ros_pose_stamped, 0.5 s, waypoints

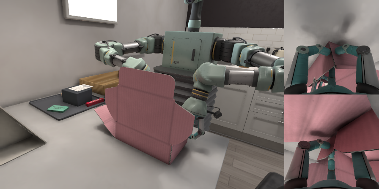R 546 -15 32, 41 10 -91, -24 97 0, 3, tips 0 -12 133, 4 6 133, -9 4 132. L 444 194 30, 32 -7 -94, 40 91 7, 16, tips 0 18 130, 12 -5 127, -16 -8 131. Base. Camera 978 379 381, -76 -56 -34, -61 79 5
right_pose: {position: {x: 0.5458, y: -0.0148, z: 0.0321}, orientation: {x: -0.117, y: 0.969, z: 0.026, w: 0.216}}
right_gripper: {position: 0.0033}
right_thumb: {thumb_x: 0.0000, thumb_y: -0.0123, thumb_z: 0.1328}
right_index: {index_x: 0.0044, index_y: 0.0057, index_z: 0.1327}
right_middle: {middle_x: -0.0086, middle_y: 0.0040, middle_z: 0.1322}
left_pose: {position: {x: 0.4442, y: 0.1935, z: 0.0303}, orientation: {x: 0.210, y: 0.964, z: 0.000, w: 0.166}}
left_gripper: {position: 0.0161}
left_thumb: {thumb_x: 0.0000, thumb_y: 0.0177, thumb_z: 0.1299}
left_index: {index_x: 0.0118, index_y: -0.0055, index_z: 0.1273}
left_middle: {middle_x: -0.0155, middle_y: -0.0079, middle_z: 0.1307}
base: {forward: 0.0000, left: 0.0000, turn_left: 0.000}

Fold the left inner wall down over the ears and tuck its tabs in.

right_pose: {position: {x: 0.5454, y: -0.0144, z: 0.0308}, orientation: {x: -0.120, y: 0.969, z: 0.027, w: 0.215}}
right_gripper: {position: 0.0150}
right_thumb: {thumb_x: 0.0000, thumb_y: -0.0173, thumb_z: 0.1327}
right_index: {index_x: 0.0123, index_y: 0.0088, index_z: 0.1327}
right_middle: {middle_x: -0.0131, middle_y: 0.0075, middle_z: 0.1322}
left_pose: {position: {x: 0.4445, y: 0.1938, z: 0.0247}, orientation: {x: 0.209, y: 0.964, z: 0.001, w: 0.162}}
left_gripper: {position: 0.0013}
left_thumb: {thumb_x: 0.0000, thumb_y: 0.0031, thumb_z: 0.1196}
left_index: {index_x: 0.0037, index_y: -0.0006, index_z: 0.1243}
left_middle: {middle_x: 0.0004, middle_y: 0.0041, middle_z: 0.1167}
base: {forward: 0.0001, left: -0.0001, turn_left: 0.000}
